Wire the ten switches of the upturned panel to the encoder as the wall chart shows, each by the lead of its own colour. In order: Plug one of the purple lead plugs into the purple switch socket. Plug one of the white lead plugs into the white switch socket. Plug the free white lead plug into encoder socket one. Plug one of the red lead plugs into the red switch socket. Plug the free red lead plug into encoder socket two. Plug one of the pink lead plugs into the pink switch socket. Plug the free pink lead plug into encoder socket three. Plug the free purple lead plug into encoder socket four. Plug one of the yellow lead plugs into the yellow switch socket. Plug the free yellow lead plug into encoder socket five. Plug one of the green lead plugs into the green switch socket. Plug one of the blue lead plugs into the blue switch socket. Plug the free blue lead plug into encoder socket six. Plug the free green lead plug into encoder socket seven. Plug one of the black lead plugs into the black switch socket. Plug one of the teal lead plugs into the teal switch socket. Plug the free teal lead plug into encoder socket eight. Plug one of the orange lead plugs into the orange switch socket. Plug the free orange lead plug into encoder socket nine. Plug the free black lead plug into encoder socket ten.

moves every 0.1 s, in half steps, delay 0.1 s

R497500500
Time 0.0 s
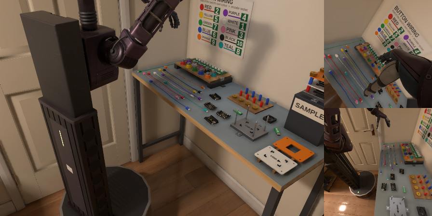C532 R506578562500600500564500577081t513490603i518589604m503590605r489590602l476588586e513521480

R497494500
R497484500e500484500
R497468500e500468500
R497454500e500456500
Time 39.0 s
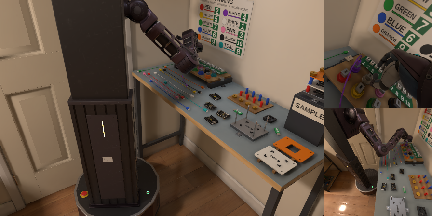C532 R550631618501595530564477573012t514522590i515557592m505537563r492534555l482533550e529606521

R479498471507460463500
R477500474507458463500
R476502475507458463500
R473504479505458465500
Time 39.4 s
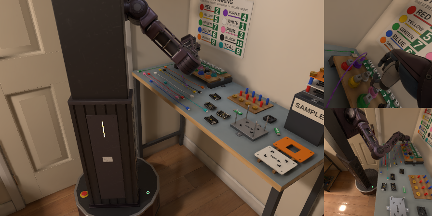C532 R546630612516592537532460586012t514522590i515557592m505537563r492534555l482533550e529602509

R471506482504456466500
R467508484506456467500
R464512489509456470500
R459518493512454472500
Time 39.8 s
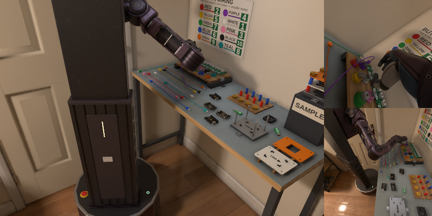C532 R541630608525585547495453588012t514522590i515557592m505537563r492534555l482533550e532594501

R453522501515452476500
R447524506515450479500
R443526511515450482500
R442526513515450482500
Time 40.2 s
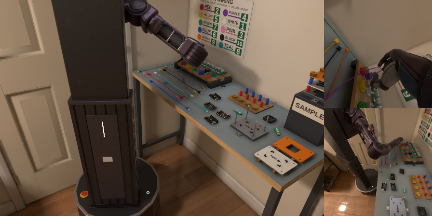C532 R532634608522575563458449575012t514522590i515557592m505537563r492534555l482533550e535590502

R442526513515450482500
R444524514513450478500
R445520512510450475500
R448518512507452476500
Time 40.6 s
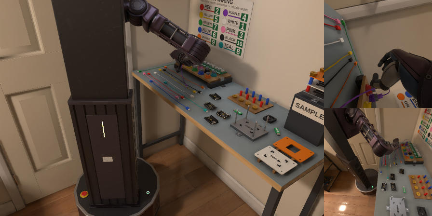C532 R520639611507565575429450550012t514522590i515557592m505537563r492534555l482533550e539589510

R447518509506450475500
R450518509506450475500
R452516505506452475500
R452516505504452473500
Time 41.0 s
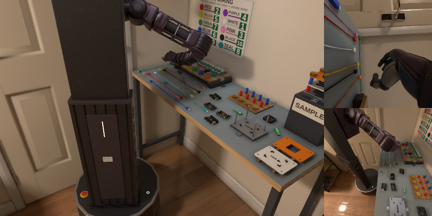C532 R509643613492561579409463519012t514522590i515557592m505537563r492534555l482533550e543585522

R453516504504450473500
R453518504504450473500
R456520503504450473500
R459522503504452473500
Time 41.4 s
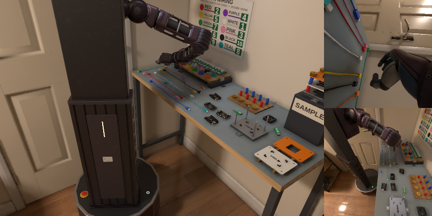C532 R500646614477561576403481486012t514522590i515557592m505537563r492534555l482533550e544583534

R466522500503456478500
R470522501504462481500
R476526500502474487500
R483528500500488493500
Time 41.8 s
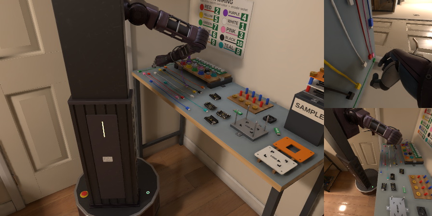C532 R492651614464563569410497456012t514522590i515557592m505537563r492534555l482533550e542586543

R490518500500496497500
hold
hold
hold
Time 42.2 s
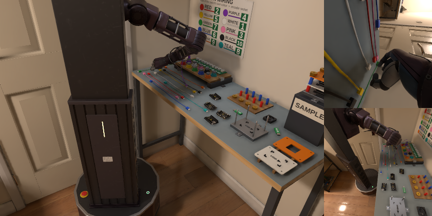C532 R490655614462564567413500451012t514522590i515557592m505537563r492534555l482533550e541589545

hold
R498516496
R496530492
R495532494
R497522498
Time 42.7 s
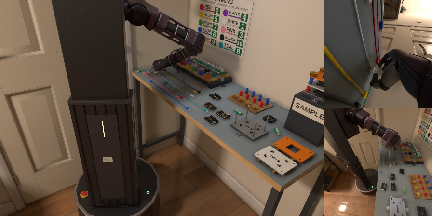C532 R490659613462564567413500451012t514522590i515557592m505537563r492534555l482533550e540591545

R497514500
R500508500
hold
hold
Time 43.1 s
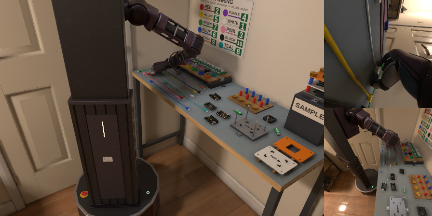C532 R490661613462564567413500451012t514522590i515557592m505537563r492534555l482533550e538593545

Rt500505500i500495500
hold
Ri500495500
Ri501495500
Ri501495500
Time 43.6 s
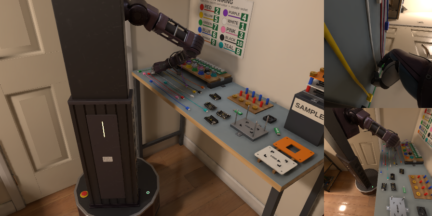C532 R490661613463564567413500451005t514527590i515552592m505537563r492534555l482533550e538593545

Rt500499500i500497500
Rt501504497i501494496m500500499r500500499l500500499
Rt502511494i502489493m500500497r500500497l500500498
Rt502514492i503487491l501500498
